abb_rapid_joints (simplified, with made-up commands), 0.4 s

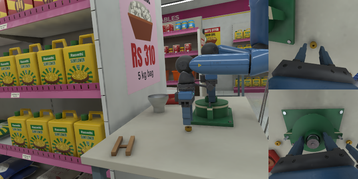R joints -44 -7 109 0 -102 34, 304 -2 936, 0 0 -100, -17 99 0, 66. L joints -3 -8 102 0 -93 4, 382 197 888, 0 0 -100, -1 100 0, 44. Torso joints 830. Base. Camera 246 954 1140, 43 -89 -14, -90 -42 -9
T_ROB_R: MoveAbsJ [-43.6,-7.1,109.1,0.0,-102.1,34.1], v10, fine, tool0;
T_ROB_R: g_MoveTo 65.9;
T_ROB_L: MoveAbsJ [-3.5,-8.4,101.6,0.0,-93.2,3.8], v10, fine, tool0;
T_ROB_L: g_MoveTo 43.9;
Set_torso [830.2];
Set_base [0.0,0.0,0.0];

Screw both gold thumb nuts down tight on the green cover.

T_ROB_R: MoveAbsJ [-43.6,-7.1,110.7,0.0,-103.6,34.1], v30, fine, tool0;
T_ROB_L: MoveAbsJ [-3.5,-8.4,101.7,0.0,-93.3,3.8], v10, fine, tool0;
Set_base [0.1,0.0,0.0];
